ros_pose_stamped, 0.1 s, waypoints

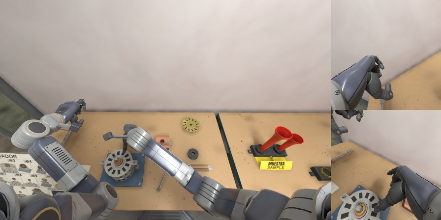R 419 204 209, -7 39 -92, 99 16 -1, 72, tips 15 -12 123, 15 105 124, 6 43 74, -10 41 66, -21 39 60. L 493 386 315, 40 0 -92, -92 1 -40, 29, tips 16 -16 107, 16 -78 107, 7 -43 74, -10 -40 66, -22 -39 60. Base. Head 0 50. Camera 110 2 810, 64 0 -77, 0 -100 0
right_pose: {position: {x: 0.4188, y: 0.2040, z: 0.2094}, orientation: {x: -0.635, y: -0.745, z: -0.129, w: 0.157}}
right_gripper: {position: 0.0717}
right_thumb: {thumb_x: 0.0148, thumb_y: -0.0124, thumb_z: 0.1229}
right_index: {index_x: 0.0148, index_y: 0.1052, index_z: 0.1238}
right_middle: {middle_x: 0.0065, middle_y: 0.0434, middle_z: 0.0741}
right_ring: {ring_x: -0.0097, ring_y: 0.0406, ring_z: 0.0659}
right_little: {little_x: -0.0215, little_y: 0.0393, little_z: 0.0595}
left_pose: {position: {x: 0.4934, y: 0.3863, z: 0.3147}, orientation: {x: -0.688, y: 0.697, z: -0.143, w: 0.143}}
left_gripper: {position: 0.0291}
left_thumb: {thumb_x: 0.0157, thumb_y: -0.0165, thumb_z: 0.1067}
left_index: {index_x: 0.0159, index_y: -0.0780, index_z: 0.1072}
left_middle: {middle_x: 0.0066, middle_y: -0.0431, middle_z: 0.0737}
left_ring: {ring_x: -0.0098, ring_y: -0.0403, ring_z: 0.0658}
left_little: {little_x: -0.0216, little_y: -0.0388, little_z: 0.0596}
base: {forward: 0.0000, left: 0.0000, turn_left: 0.000}
head: {pan: 0.001, tilt: 0.872}

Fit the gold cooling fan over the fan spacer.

right_pose: {position: {x: 0.4194, y: 0.2049, z: 0.2093}, orientation: {x: -0.635, y: -0.746, z: -0.128, w: 0.157}}
right_thumb: {thumb_x: 0.0149, thumb_y: -0.0118, thumb_z: 0.1235}
right_index: {index_x: 0.0148, index_y: 0.1055, index_z: 0.1239}
right_middle: {middle_x: 0.0065, middle_y: 0.0434, middle_z: 0.0742}
right_ring: {ring_x: -0.0097, ring_y: 0.0406, ring_z: 0.0660}
right_little: {little_x: -0.0213, little_y: 0.0394, little_z: 0.0596}
left_pose: {position: {x: 0.4945, y: 0.3870, z: 0.3140}, orientation: {x: -0.688, y: 0.697, z: -0.143, w: 0.142}}
left_gripper: {position: 0.0292}
left_thumb: {thumb_x: 0.0156, thumb_y: -0.0163, thumb_z: 0.1065}
left_index: {index_x: 0.0154, index_y: -0.0789, index_z: 0.1072}
left_middle: {middle_x: 0.0066, middle_y: -0.0436, middle_z: 0.0728}
left_ring: {ring_x: -0.0099, ring_y: -0.0417, ring_z: 0.0647}
left_little: {little_x: -0.0214, little_y: -0.0388, little_z: 0.0596}
base: {forward: 0.0437, left: -0.0193, turn_left: 0.000}
